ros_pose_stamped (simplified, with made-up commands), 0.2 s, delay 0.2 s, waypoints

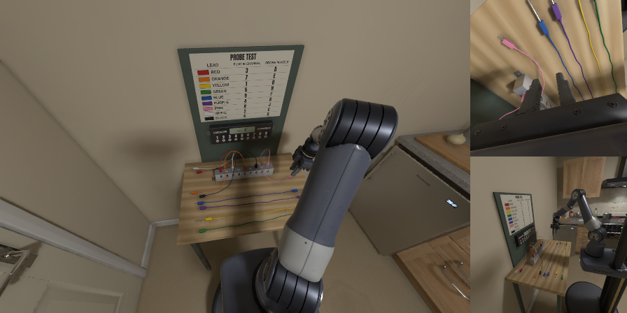R 470 -208 1017, 6 23 -97, -97 23 0, 28. Base. Head -8 45. Camera 22 141 1609, 70 -10 -71, -14 -99 0
pose: {position: {x: 0.4698, y: -0.2076, z: 1.0167}, orientation: {x: -0.615, y: 0.779, z: 0.074, w: 0.094}}
gripper: {position: 0.0277}
base: {forward: 0.0000, left: 0.0000, turn_left: 0.000}
head: {pan: -0.138, tilt: 0.786}

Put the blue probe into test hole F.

pose: {position: {x: 0.4491, y: -0.2399, z: 0.9453}, orientation: {x: -0.695, y: 0.709, z: -0.082, w: -0.088}}
base: {forward: -0.0002, left: -0.0003, turn_left: 0.001}
head: {pan: -0.137, tilt: 0.787}
